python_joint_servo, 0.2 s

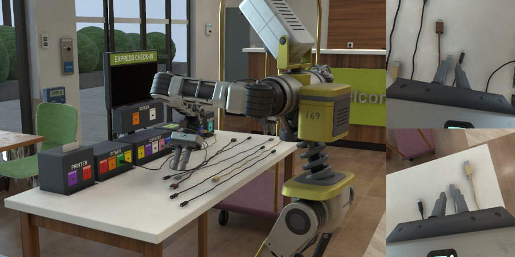R joints 101 73 -123 83 65 -72 104, 434 -586 45, 5 -50 -87, -100 -10 0, 23. L joints 96 16 -116 96 -90 95 -7, 407 140 45, -4 50 -87, 100 9 0, 23. Torso joints 388. Base. Camera -657 1470 523, 59 -78 -20, -80 -60 0
right.servo_j([1.762, 1.268, -2.146, 1.450, 1.127, -1.261, 1.809])
right.gripper.move(0.023)
left.servo_j([1.683, 0.283, -2.031, 1.678, -1.566, 1.653, -0.119])
left.gripper.move(0.023)
torso.move(0.388)
base.move(0.000, 0.000, 0.000)

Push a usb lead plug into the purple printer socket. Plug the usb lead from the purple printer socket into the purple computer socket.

right.servo_j([1.744, 1.262, -2.147, 1.436, 1.129, -1.246, 1.819])
left.servo_j([1.675, 0.290, -2.039, 1.682, -1.577, 1.645, -0.118])
